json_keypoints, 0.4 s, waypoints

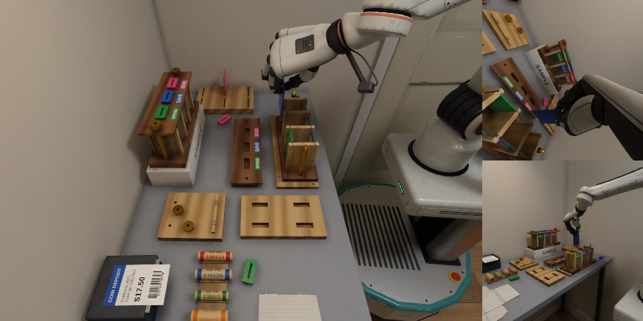R 570 6 229, 11 -57 -82, 99 11 6, 0, tips 21 55 176, 33 75 177, 9 75 177, -14 60 81, -30 55 76. Base. Camera 609 644 620, 9 -67 -73, -99 -10 -3
{"arm": {"points": [556.1, 73.8, 327.2, 559.6, 4.9, 228.5, 579.5, 7.1, 229.7], "thumb": [21.3, 55.1, 175.6], "index": [33.2, 74.7, 177.4], "middle": [8.5, 74.8, 177.2], "ring": [-13.7, 60.0, 80.8], "little": [-29.6, 54.9, 75.8]}, "base": [0.0, 0.0, 0.000]}

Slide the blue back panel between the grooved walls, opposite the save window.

{"arm": {"points": [531.7, 97.3, 323.5, 533.3, 28.5, 224.7, 553.1, 30.6, 225.5], "thumb": [23.6, 76.5, 167.5], "index": [30.6, 63.6, 172.9], "middle": [7.8, 65.2, 172.7], "ring": [-14.0, 60.3, 80.0], "little": [-28.6, 54.9, 76.4]}, "base": [-0.6, 0.0, 0.000]}
